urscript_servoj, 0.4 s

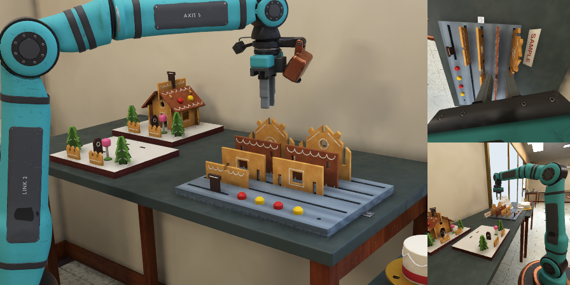R joints 16 3 87 0 90 45, 659 -172 195, 0 1 -100, 88 48 0, 26. Camera -232 -1210 474, 55 79 -27, 81 -58 -4
servoj([0.2819, 0.0442, 1.5264, 0.0057, 1.5709, 0.7859])
rq_move(196)

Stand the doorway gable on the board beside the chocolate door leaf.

servoj([0.3741, 0.1902, 1.3584, 0.0001, 1.5894, 0.9434])
